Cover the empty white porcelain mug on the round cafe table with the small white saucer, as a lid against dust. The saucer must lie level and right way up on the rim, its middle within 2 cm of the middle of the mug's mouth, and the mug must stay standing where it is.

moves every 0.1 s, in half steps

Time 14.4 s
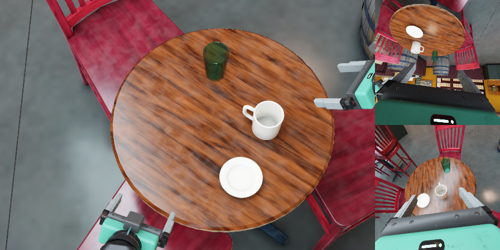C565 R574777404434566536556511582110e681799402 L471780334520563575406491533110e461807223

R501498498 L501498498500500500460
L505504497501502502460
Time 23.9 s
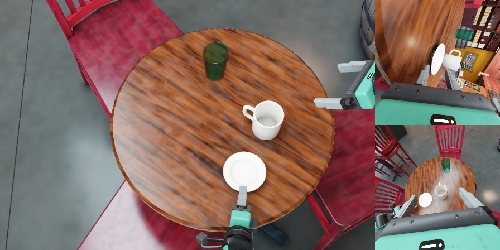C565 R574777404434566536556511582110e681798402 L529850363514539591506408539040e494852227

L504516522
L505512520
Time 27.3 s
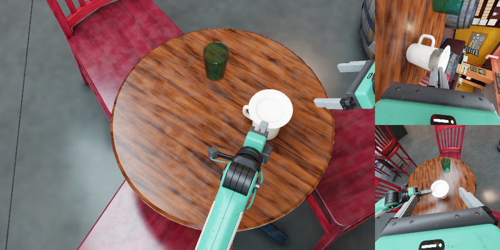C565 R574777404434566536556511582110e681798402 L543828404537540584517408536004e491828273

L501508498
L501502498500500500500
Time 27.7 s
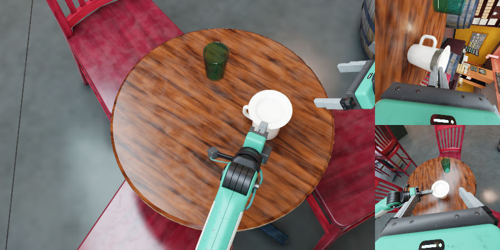C565 R574777404434566536556511582110e681798402 L543830404537540584517409537004e492828273

hold
L501502496
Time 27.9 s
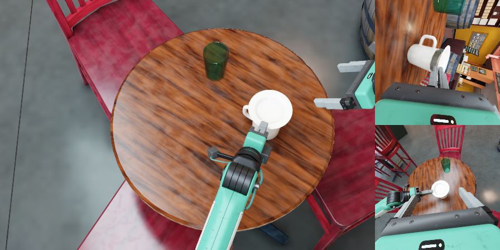C565 R574777404434566536556511582110e681798402 L543830404537540584517409537004e492828273

L499508496
L499512498
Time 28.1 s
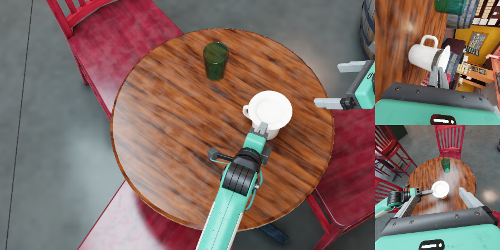C565 R574777404434566536556511582110e681798402 L543831404537540584517409537004e492828273

L501514498502500499500
L501514498
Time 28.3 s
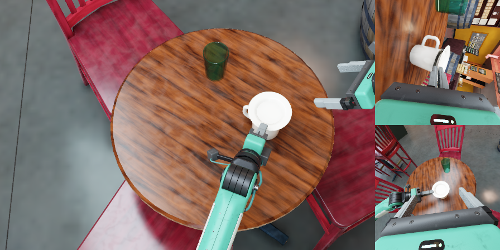C565 R574777404434566536556511582110e681798402 L543833404537540584517408536004e492829272

L499512496
L499506498
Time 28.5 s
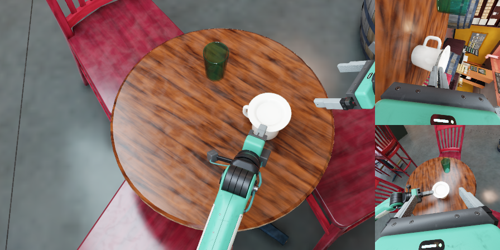C565 R574777404434566536556511582110e681798402 L543834404537540584517408536004e492830272

L501504498
hold
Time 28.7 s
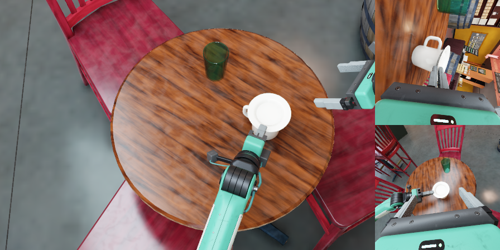C565 R574777404434566536556511582110e681798402 L543835404537539584517408535004e492830272

hold
hold
L501498496498500499522
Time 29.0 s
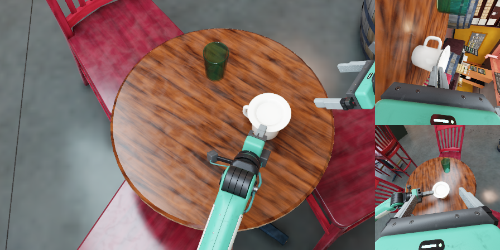C565 R574777404434566536556511582110e681798402 L543835404537539584517408535004e493830271

hold
hold
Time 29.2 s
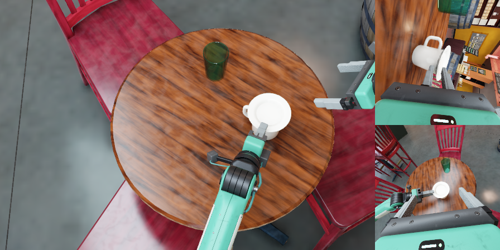C565 R574777404434566536556511582110e681798402 L543835404537540584516408536026e493830271

L501498498
L499496496
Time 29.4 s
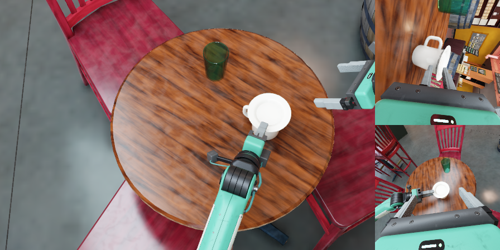C565 R574777404434566536556511582110e681798402 L543835404537540584516408536026e493830272

L497492489e500506494
L490486476
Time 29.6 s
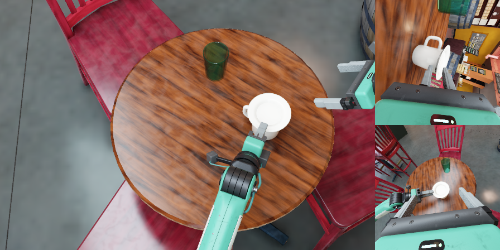C565 R574777404434566536556511582110e681798402 L543834403537540584516408536026e492831271

L486478463
L479466450502500501540
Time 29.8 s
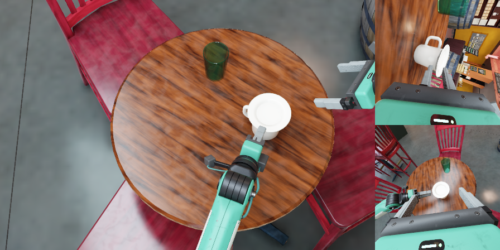C565 R574777404434566536556511582110e681798402 L541832398537540584517408536026e491831268

L475452443502500501540
L473446440500500500540
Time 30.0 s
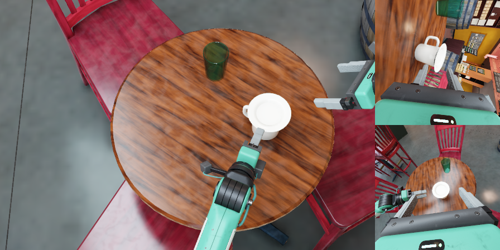C565 R574777404434566536556511582110e681798402 L538827392537539584517408536060e487831264

L477446448500500500521
L484454460
